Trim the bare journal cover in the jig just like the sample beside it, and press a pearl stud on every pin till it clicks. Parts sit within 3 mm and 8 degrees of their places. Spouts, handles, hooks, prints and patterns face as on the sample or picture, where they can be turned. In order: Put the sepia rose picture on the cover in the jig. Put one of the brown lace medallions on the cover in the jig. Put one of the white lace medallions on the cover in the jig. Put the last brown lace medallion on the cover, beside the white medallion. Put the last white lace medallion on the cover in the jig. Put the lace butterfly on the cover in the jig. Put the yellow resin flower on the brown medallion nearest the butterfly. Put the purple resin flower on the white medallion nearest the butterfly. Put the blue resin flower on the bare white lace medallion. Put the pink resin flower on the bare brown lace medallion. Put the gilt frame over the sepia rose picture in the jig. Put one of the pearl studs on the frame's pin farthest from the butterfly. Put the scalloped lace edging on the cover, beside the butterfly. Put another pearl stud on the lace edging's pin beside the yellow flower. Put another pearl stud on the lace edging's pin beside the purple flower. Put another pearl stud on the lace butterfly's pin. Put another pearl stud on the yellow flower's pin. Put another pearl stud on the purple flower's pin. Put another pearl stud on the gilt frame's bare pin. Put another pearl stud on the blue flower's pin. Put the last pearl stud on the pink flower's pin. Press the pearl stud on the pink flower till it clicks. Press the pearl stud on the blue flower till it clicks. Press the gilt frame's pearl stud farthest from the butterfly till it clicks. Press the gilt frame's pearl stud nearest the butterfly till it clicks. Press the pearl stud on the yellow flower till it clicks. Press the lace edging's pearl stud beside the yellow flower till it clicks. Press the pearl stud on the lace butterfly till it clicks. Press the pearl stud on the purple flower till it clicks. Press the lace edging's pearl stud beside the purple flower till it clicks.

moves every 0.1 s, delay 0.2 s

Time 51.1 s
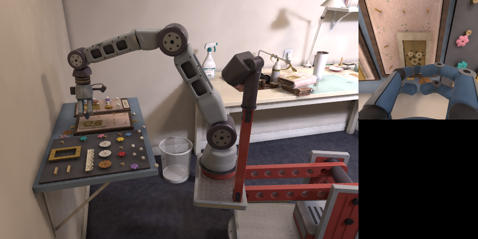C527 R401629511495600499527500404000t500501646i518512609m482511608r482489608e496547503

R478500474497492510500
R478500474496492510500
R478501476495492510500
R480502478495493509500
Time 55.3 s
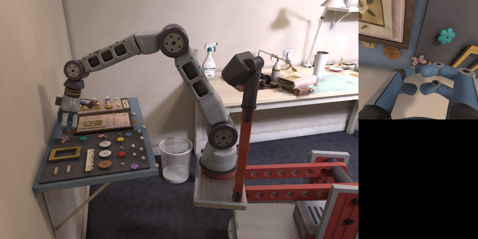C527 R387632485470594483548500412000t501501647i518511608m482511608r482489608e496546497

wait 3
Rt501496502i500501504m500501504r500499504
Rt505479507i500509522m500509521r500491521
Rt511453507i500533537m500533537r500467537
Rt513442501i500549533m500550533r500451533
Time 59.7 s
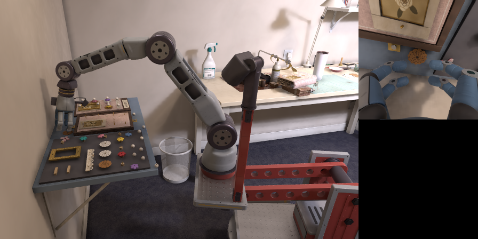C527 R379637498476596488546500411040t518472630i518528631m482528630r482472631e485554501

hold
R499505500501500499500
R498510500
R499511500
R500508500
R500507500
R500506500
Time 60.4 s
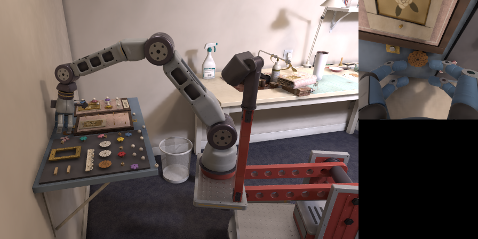C527 R378640498477597489546500411040t518472630i518528631m482528630r482472631e483555501

R500504500
hold
R500501500
hold
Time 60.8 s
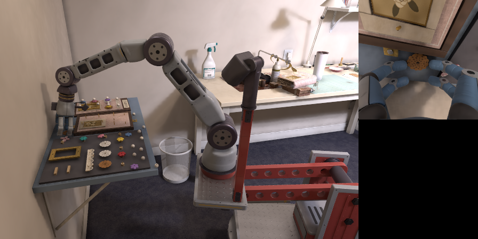C527 R378643498477597489546500411040t518472630i518528631m482528630r482472631e483555501

hold
R500501500t500502500i500498500m500498500r500502500
Rt500506500i500495500m500495500r500505500
Rt500509500i500491500m500492500r500509500
Rt500507501m500490500r500511500
R500502500t500498500i500499500m500492500r500508500
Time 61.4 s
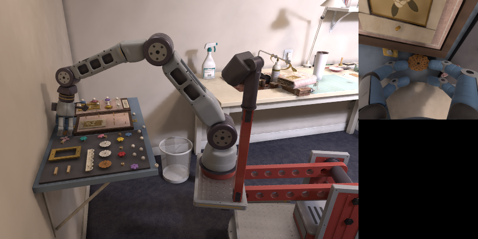C527 R378643498477597489546500411036t518475630i518526631m482525630r482475631e483555501

Rt500500498i500495498m500500499r500500499
Rt500501498i500493497m500500498r500499498
Ri500494498r500499498
Ri500495498
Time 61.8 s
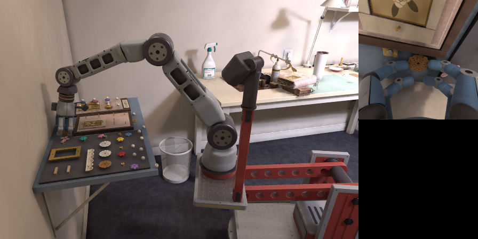C527 R378643498477597489546500411035t518475630i518525631m482518630r482483630e483555501

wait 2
R500501501
R500497501
R500490500
R500479500t500507498i500491498m500496499r500504499
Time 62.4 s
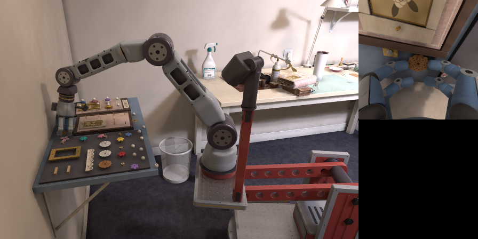C527 R378643499477597489546500411035t518475630i518525630m482518629r482482629e483555501

R503473500i500490498m500495499r500505499
R516474505t500508497i500489497m500495499r500506499
R533481509i500488496m500496499r500504499
R546489513500499500500i500488495
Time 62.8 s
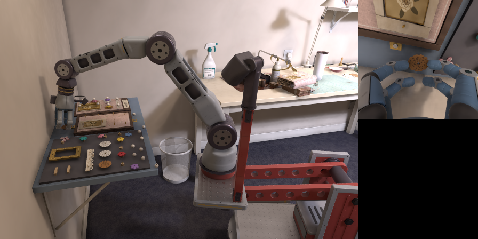C527 R379634499477597489546500411034t518475631i518525632m482515628r482486628e485554501

R551496514
R553499515500499500500
R553500515
R551500515500499499500
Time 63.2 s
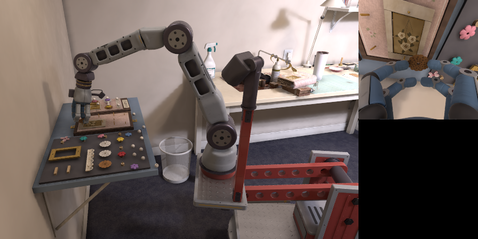C527 R399630504477597488546500411034t518476631i518525632m482512627r482489627e501544502

R548501513500499499500
R539503511
R529506508
R516507505
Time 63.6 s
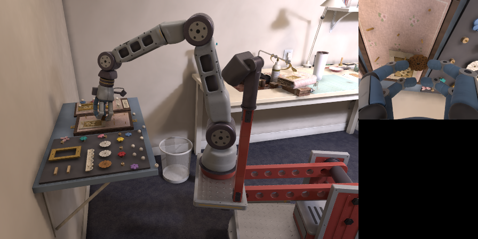C527 R420631509477597488548500412034t518476631i518525632m482512627r482489627e520537503

R506506502
R501504500
hold
hold
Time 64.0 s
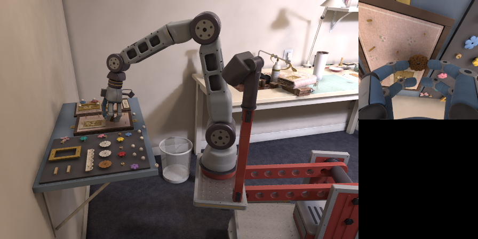C527 R426633511477597488548500412034t518476631i518525632m482512627r482489627e526536502

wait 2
R500500500500499500500
R501501500500498500500
R501502500500498500500
R501502500
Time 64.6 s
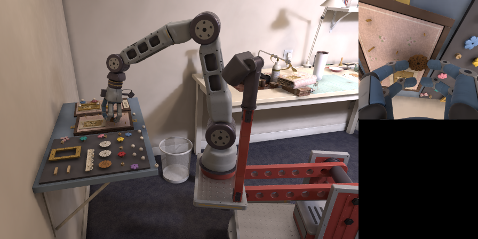C527 R426633511478597488548500412034t518476631i518525632m482512627r482489627e526536502

R500503500
R500504500
R500505500
R500505500
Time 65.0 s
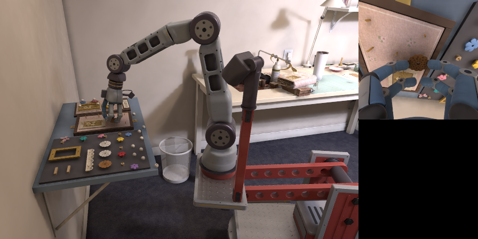C527 R426634511478597487550500413034t518476631i518525632m482512627r482489627e525536502

R500506500
R500506500
R501505500
R500505500
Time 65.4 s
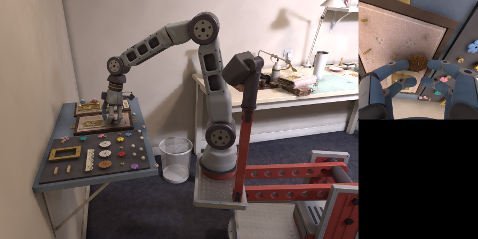C527 R426636511478597487550500413034t518476631i518525632m482512627r482489627e524536503

R500505500
R500505500
R500503500
R500502501
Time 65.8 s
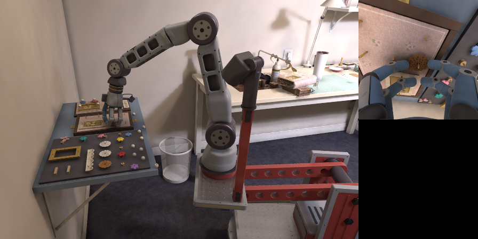C527 R426639511478597487550500413034t518476631i518525632m482512627r482489627e524537503

hold
R500502500
R500500500
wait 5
Rt500504498i500492497
R500499500t500501500i500499500
Rt500499500i500501500m500501500r500499500
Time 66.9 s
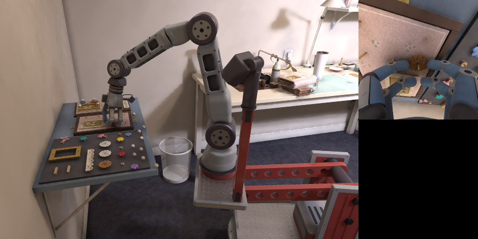C527 R426639511478597487550500413034t518475631i518525631m482512627r482489627e523537503

hold
Rt500498500i500502500m500502500r500498500
Rt500498500i500504500m500509502r500491502
Rt500498499i500505499m500512502r500487502
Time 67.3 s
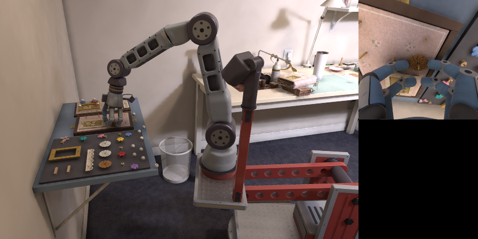C527 R426639511478597487550500413035t519475631i518526632m482512627r482488627e524537503

Rt500500499i500503499m500511502r500489502
R500499500i500500499m500507502r500493502
R500497500t500501500i500498500
R500492500i500497500
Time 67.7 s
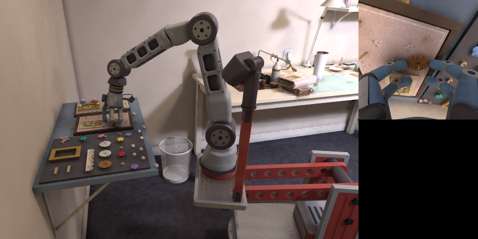C527 R426639511478597487550500413041t518473630i518530631m482522629r482478629e524537503

R500486498i500497500
R501483489
R502484476
R503490461
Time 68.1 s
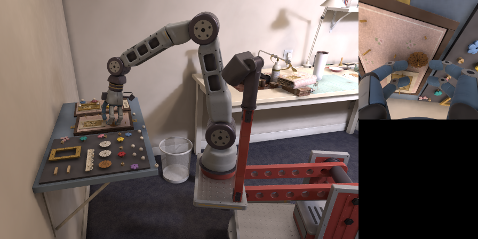C527 R426635511478597487550500413038t519474630i518527631m482526631r482475631e525536503

R505496449
R505500444
R505500443499501500500
R505500443
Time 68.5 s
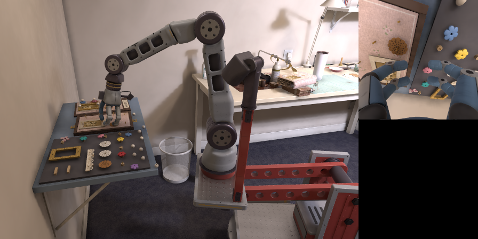C527 R427631496478597488550501413037t519474630i518526631m482526631r482475631e529535499

R505500444
R505500446
R504501450
R504503459
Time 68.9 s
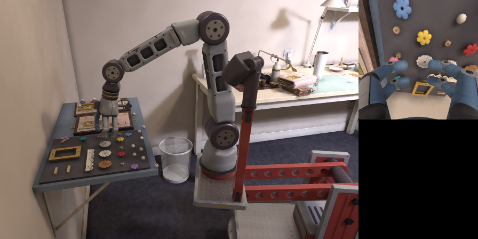C527 R429631472477597488549501413037t519474630i518526631m482526631r482475631e530535495

R503504470
R501504482
R500505492
R500504498
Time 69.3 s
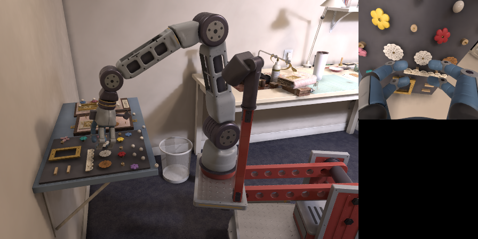C527 R430632454477597488549501413037t519474630i518526631m482526631r482475631e527536492

hold
hold
hold
hold
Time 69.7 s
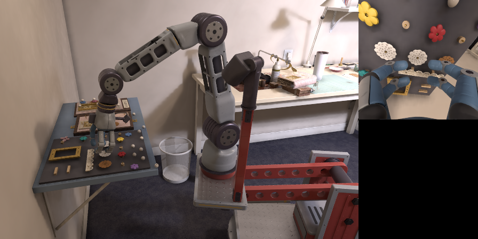C527 R430633452477597487549500413037t519474630i518526631m482526631r482475631e526536491

R499505500t500498500i500502500m500502500r500497500
R498510499500501500500
R498511499m500502500r500498500
R499508500
R500506500
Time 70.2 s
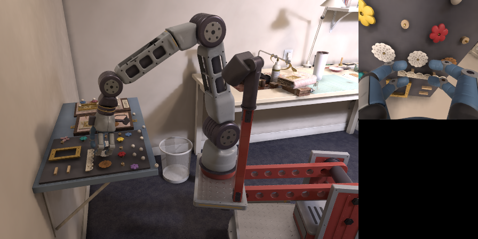C527 R430636452477597488548500412040t519472631i518528631m482527631r482472631e525536490

R500505500
R500504500
R500503500
hold
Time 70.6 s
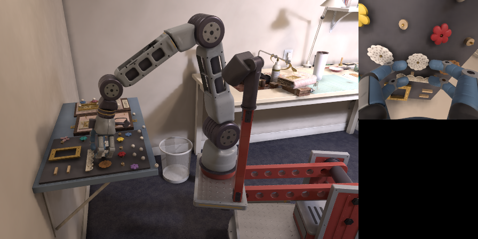C527 R430638452477597487548500412040t519472630i518528631m482528631r482472631e524537490

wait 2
Rt500505500i500496500m500496500r500504500
R500501500t500508500i500493500m500493500r500507500
Rt500511500i500490500m500490500r500510500
Rt500499500i500499500m500489500r500511500
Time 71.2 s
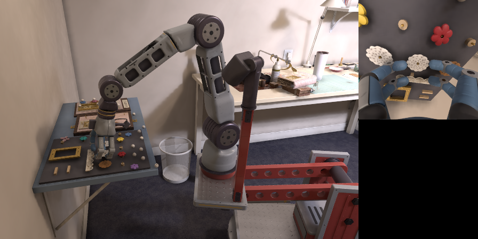C527 R430639452477597487548500412039t519473631i518528631m482527631r482473631e523537490

Ri500497498m500500499r500500499
Rt500501498i500493497m500500498r500500498
Rt500502498m500501498r500499498
Rt500505498i500493498m500496498r500504498
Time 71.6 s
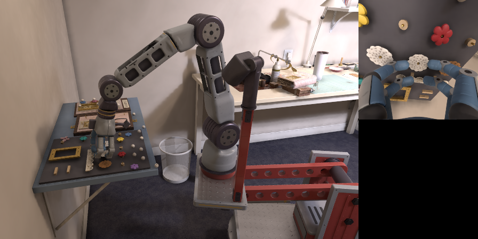C527 R430639452477597488548500412034t519475631i518525631m482517631r482483631e523537490

Rm500497499r500503499
Rt500505499
Rt500506499i500492498m500498500r500502500
R500500500
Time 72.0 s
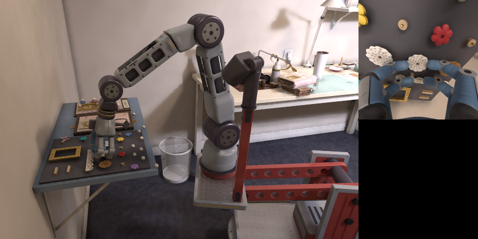C527 R430639452477597488548500412033t518475630i518524630m482516628r482484628e523537490

R500496500t500506498i500490497m500497499r500503499
R500490500
R500481501
R499474505500501500500
R497478522500505500500t500505498i500493497m500502501r500498501
